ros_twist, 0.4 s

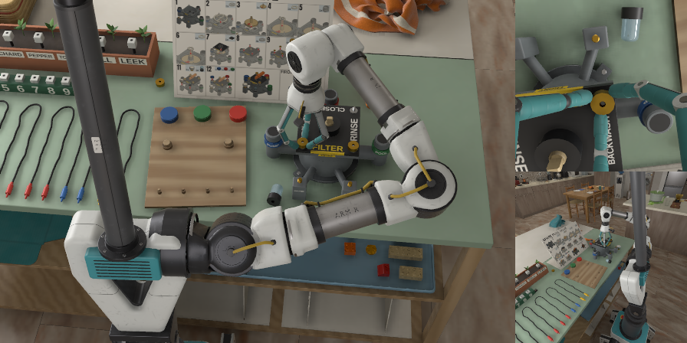R 443 -347 135, 1 1 -100, 66 75 1, 23, tips 0 -17 198, 20 5 200, -13 7 199. Base. Camera -538 -305 1411, 57 4 -82, 4 -100 -2

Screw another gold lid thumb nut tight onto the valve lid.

twist: {linear: {x: -0.006, y: 0.009, z: 0.039}, angular: {x: 0.00, y: 0.00, z: 0.00}}
gripper: {position: 0.036}
thumb: {thumb_x: 0.000, thumb_y: -0.026, thumb_z: 0.004}
index: {index_x: 0.010, index_y: 0.012, index_z: 0.001}
middle: {middle_x: -0.017, middle_y: 0.012, middle_z: 0.001}
cmd_vel: {linear: {x: 0.000, y: 0.000}, angular: {z: 0.000}}
